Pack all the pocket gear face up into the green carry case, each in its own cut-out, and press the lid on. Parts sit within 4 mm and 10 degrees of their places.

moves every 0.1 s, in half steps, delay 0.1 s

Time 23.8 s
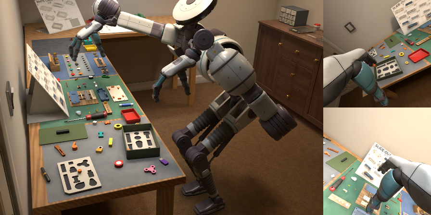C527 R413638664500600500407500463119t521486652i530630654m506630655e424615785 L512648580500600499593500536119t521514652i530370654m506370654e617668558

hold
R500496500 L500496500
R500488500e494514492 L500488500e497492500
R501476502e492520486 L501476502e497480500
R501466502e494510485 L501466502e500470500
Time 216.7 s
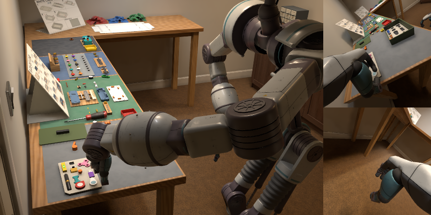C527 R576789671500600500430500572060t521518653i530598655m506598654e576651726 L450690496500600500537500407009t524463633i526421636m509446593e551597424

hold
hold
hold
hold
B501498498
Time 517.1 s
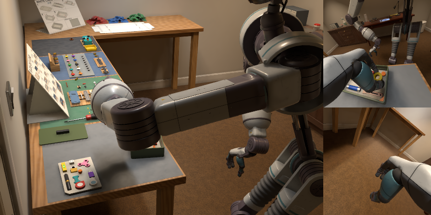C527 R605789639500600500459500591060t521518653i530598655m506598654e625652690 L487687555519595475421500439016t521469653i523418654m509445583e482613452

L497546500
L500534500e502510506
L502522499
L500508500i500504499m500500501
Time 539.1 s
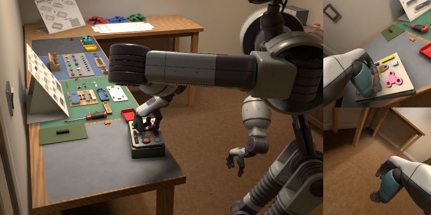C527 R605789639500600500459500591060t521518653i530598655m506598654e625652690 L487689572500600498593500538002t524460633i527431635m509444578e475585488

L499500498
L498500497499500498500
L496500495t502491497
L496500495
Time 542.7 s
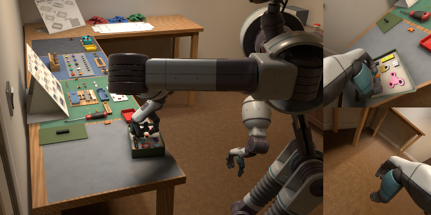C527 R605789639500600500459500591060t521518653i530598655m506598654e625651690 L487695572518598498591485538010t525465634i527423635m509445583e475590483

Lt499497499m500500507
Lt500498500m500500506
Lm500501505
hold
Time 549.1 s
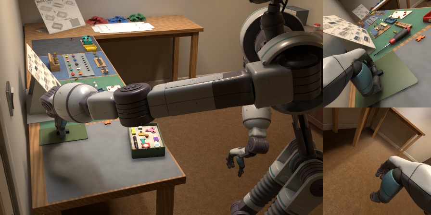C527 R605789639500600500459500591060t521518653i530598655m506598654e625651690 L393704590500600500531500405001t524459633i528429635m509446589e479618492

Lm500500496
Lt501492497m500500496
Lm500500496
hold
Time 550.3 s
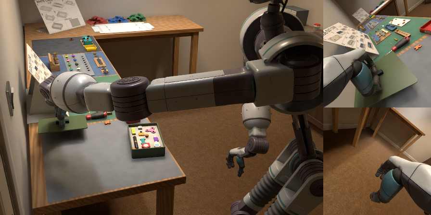C527 R605789639500600500459500591060t521518653i530598655m506598654e625651690 L395688590499600500526500403001t524458633i527429635m509444578e477610487

L550494493499554496500e502518503
L550500493500556497500e501516512
L550498493499558498500
L551498492499558498500
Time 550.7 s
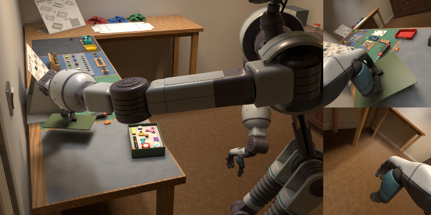C527 R605789639500600500459500591060t521518653i530598655m506598654e625651690 L406686588499600500483500401001t524458633i527429635m509444578e477611487

L552500494498556497500
L550502493498556497500
L550502493498556497500e502500533
L550500493498556497500e501496532
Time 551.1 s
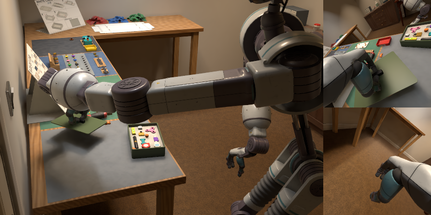C527 R606789639500600500459500591060t521518653i530598655m506598654e625651690 L416686586499600500446500416001t524458633i527429635m509444578e478613492

L549498492499556498500e502496530
L551500492499558498500e502498530
L551500492498558497500e502496530
L551502492498556497500e501498529
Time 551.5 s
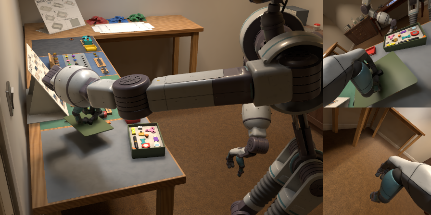C527 R605789639500600500459500591060t521518653i530598655m506598654e625651690 L425686585499600501420500440001t524458633i527429635m509444578e478612495

L548500495498554497500e505496524
L545498494497552500500e503494520
L538502494497542500500e502498516
L526500496499528498500e500496510
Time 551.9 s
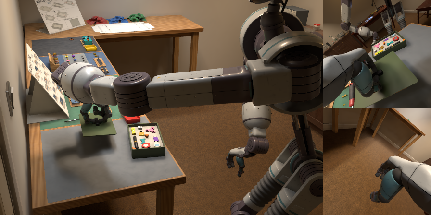C527 R605789639500600500459500591060t521518653i530598655m506598654e625651690 L435686583499600501403499477001t524458633i527429635m509444578e478611499

L514500499499514498500
L507502500499506498500
hold
L500498500499502498500
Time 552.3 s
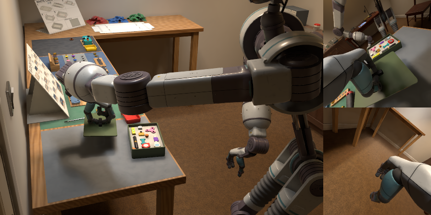C527 R605789639500600500459500591060t521518653i530598655m506598654e625651690 L437686583500600500401500484001t524458633i527429635m509444578e478611499

hold
hold
L522500496
L546500491
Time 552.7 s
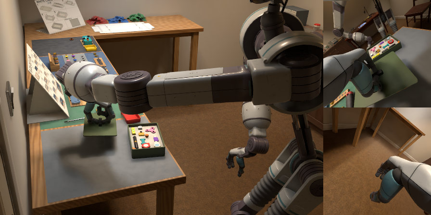C527 R605789639500600500459500591060t521518653i530598655m506598654e625651690 L439686583500600500401500484001t524458633i527429635m509444578e478611499

L570502484502498499500
L582500480502498496500e496508424
L591500478502498493500e499508424
L593498482e502508432
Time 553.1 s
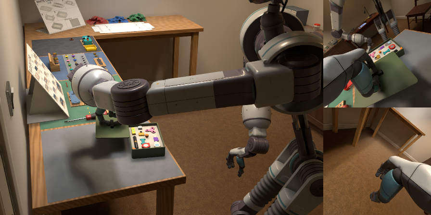C527 R606789639500600500459500591060t521518653i530598655m506598654e625651690 L455686579501600501401501483001t524458633i527429635m509444578e477613484

L593502482502500493500e504512435
L593502482e506512441
L593502479502498493500e509514444
L589500480e508512450
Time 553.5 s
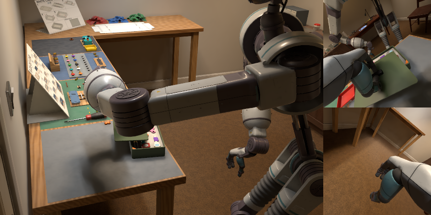C527 R605789639500600500459500591060t521518653i530598655m506598654e625651690 L474686575504600502402504483001t524458633i527429635m509444578e478615471

L574506483e509514461
L556514489501500494500i502508496e507516475
L529514496
L510518497
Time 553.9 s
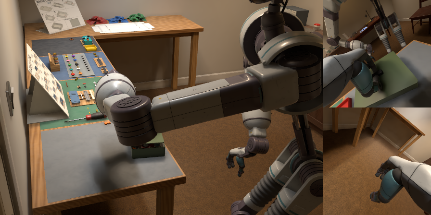C527 R606789639500600500459500591060t521518653i530598655m506598654e625651690 L486688572506600502402506482001t524458633i528429635m509444578e480617465

L500512500
hold
L500502500
hold
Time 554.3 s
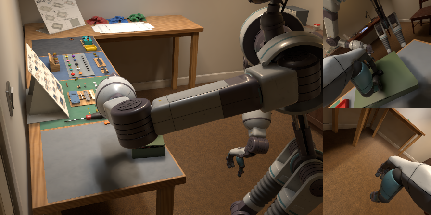C527 R605789639500600500459500591060t521518653i530598655m506598654e625651690 L486690572506600503402507482001t524458633i528429635m509444578e480619465

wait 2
L498498501501496502500
L497496502502492503500
L498498501
L500502500
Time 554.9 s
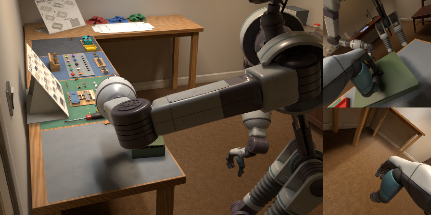C527 R605789639500600500459500591060t521518653i530598655m506598654e625651690 L486690573505600504402506479001t524458633i528429635m509444578e480619464

L500504500
L500504500
L500504500
L500504500
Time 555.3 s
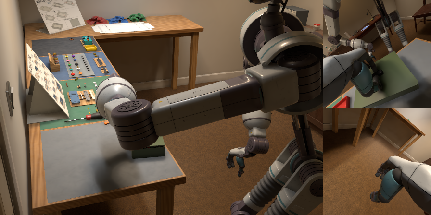C527 R605789639500600500459500591060t521518653i530598655m506598654e625651690 L486691573505600504402506479001t524458633i528429635m509444578e480619464

L500504500
L500504500
hold
hold
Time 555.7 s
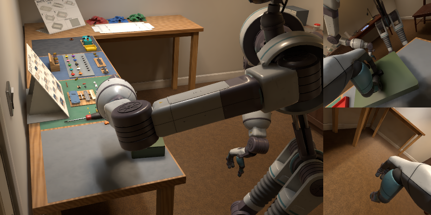C527 R605789639500600500459500591060t521518653i530598655m506598654e625651690 L486691573505600504402506479001t524458633i528429635m509444578e481620464

hold
L500498500
L500496500
L499496498
L498498497500498500500
hold
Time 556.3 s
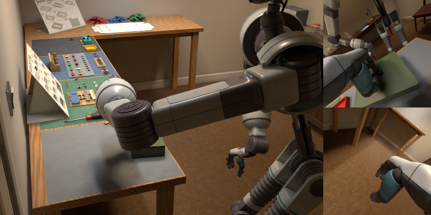C527 R605789639500600500459500591060t521518653i530598655m506598654e625651690 L486691573505600504402506479001t524458633i528429635m509444578e480619464

L499502498
L499504498t502493498i501508495
L499504498
hold
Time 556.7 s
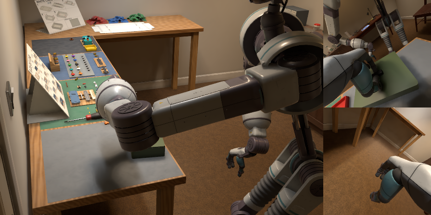C527 R606789639500600500459500591060t521518653i530598655m506598654e625651690 L486691572505600504403506478001t524458633i528429635m509444578e481620464

L499502498
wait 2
L499506498
L499510498
L499512498
L499516498
L499518498
L499522498e500504500
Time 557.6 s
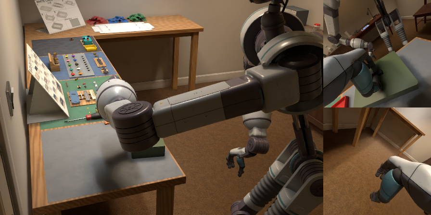C527 R606789639500600500459500591060t521518653i530598655m506598654e625651690 L486692573505600504403506478001t524458632i528428634m509444578e481620464

L499524498t501493498i501508498
L499526498
L499530498500500500500
L498532497
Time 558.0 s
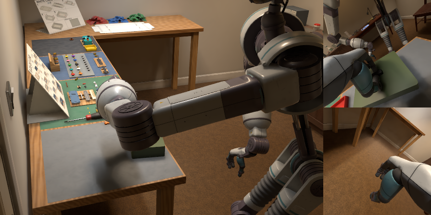C527 R606789639500600500459500591060t521518653i530598655m506598654e625652690 L486692573504600504403505478001t524458631i528428634m509444578e481620464

L498536497
L498538497
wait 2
L498530497
L498522497
L498514497
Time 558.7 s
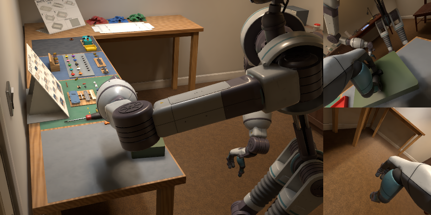C527 R606789639500600500459500591060t521518653i530598655m506598654e625652690 L486692573505600504403505478002t524458631i528429633m509444578e481620464

L498506497
L499502498
L499500498
L499500498
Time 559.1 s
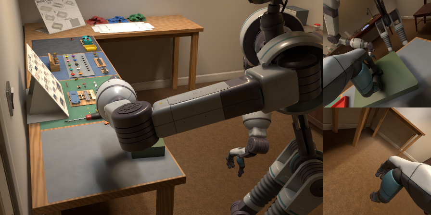C527 R605789639500600500459500591060t521518653i530598655m506598654e625652690 L486692573505600504403505478001t524458633i528429635m509444578e481620464

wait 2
Lt501495498i501507497
L499500498t501496498i501506497
L499498498t501497498i501505497
L499494498t501498499
L500492500i500504498m500501501
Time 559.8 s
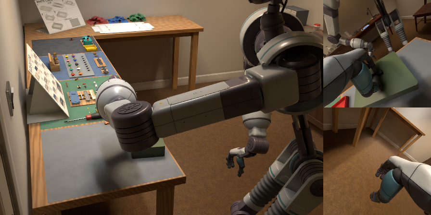C527 R605789639500600500459500591060t521518653i530598655m506598654e625651690 L486691572505600504403505478002t524458633i528428636m509444578e481620463

L500490500i500503498m500501502e497488500
L500488500t500498499m500501503
L500488500m500500503
Lm500500503
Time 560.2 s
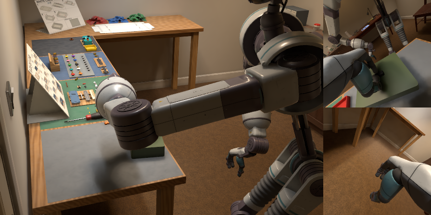C527 R605789639500600500459500591060t521518653i530598655m506598654e625651690 L486689572504600504403505478001t524458633i527429635m509445581e480618463

hold
Lm500500502
hold
Li500503499
hold
L500502500i500502500
Lt500499500i500501500
Lt500501500i500499500
hold
Lt500502500i500498500
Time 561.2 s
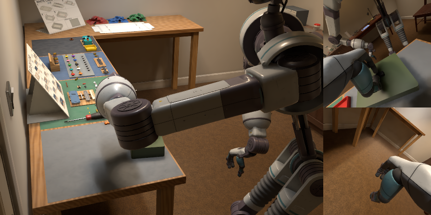C527 R605789639500600500459500591060t521518653i530598655m506598654e625652690 L486689572505600504403505478001t524459633i527428635m509445584e480618463

Lt500502500i500498500
Lt500503500i499495500m500500502
Lm500501505
Lt500501500m500501506
Lm500500506
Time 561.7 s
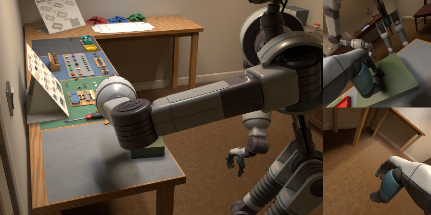C527 R605789639500600500459500591060t521518653i530598655m506598654e625651690 L486689572505600504403505478007t524462633i526423635m509446588e480618463

Li500499500
hold
Lm500500501
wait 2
L500478500
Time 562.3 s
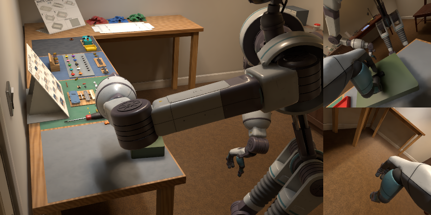C527 R605789639500600500459500591060t521518653i530598655m506598654e625651690 L486689572505600504403505478007t524462633i526422635m509446592e480618463

L504452499
L521426495e495460484
L548418487498500501500e497452475
L575414480497500502500e498450467
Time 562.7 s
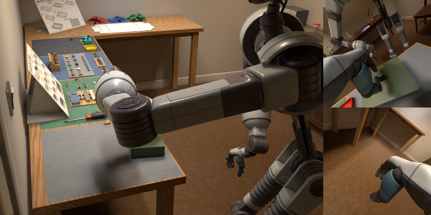C527 R605789639500600500459500591060t521518653i530598655m506598654e625651690 L489678572504600504403505478007t524462633i526422635m509446593e479611460

L594422473495500504500e501456464
L594430473495500504500e502462469
L584438476497500502500e502464476
L564456483e501474484
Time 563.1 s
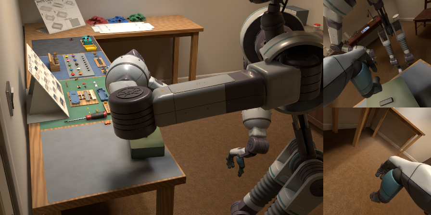C527 R605789639500600500459500591060t521518653i530598655m506598654e625651690 L506662566500600501402500478007t524462633i526422635m509446593e480602454

L545470487499500498500
L522484493499500498500
hold
hold
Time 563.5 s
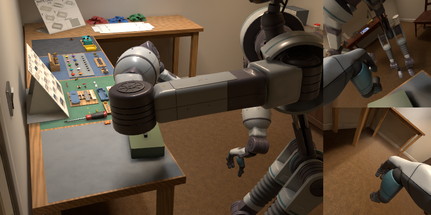C527 R606789639500600500459500591060t521518653i530598655m506598654e625651690 L514657564499600500402499478007t524462633i526422635m509446593e480600452

hold
L500500500
hold
hold
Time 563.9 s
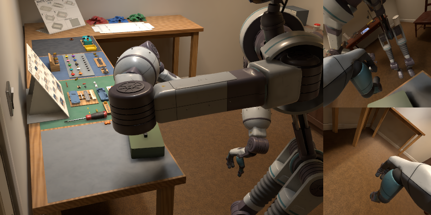C527 R605789639500600500459500591060t521518653i530598655m506598654e625651690 L514657564500600500402500478007t524462633i526422635m509446593e480600452

hold
hold
hold
hold
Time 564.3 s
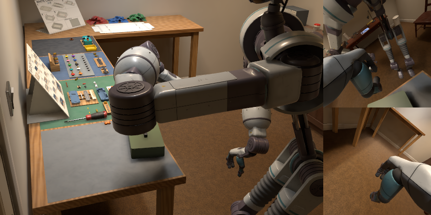C527 R605789639500600500459500591060t521518653i530598655m506598654e625651690 L514657564500600500402500478007t524462633i526422635m509446593e480600452

hold
hold
hold
hold
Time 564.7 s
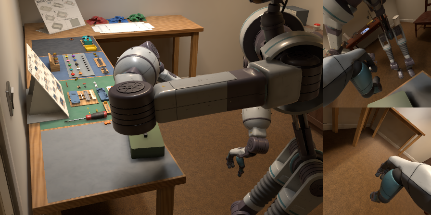C527 R605789639500600500459500591060t521518653i530598655m506598654e625651690 L514657564500600500402500478007t524462633i526422635m509446593e480600452

done
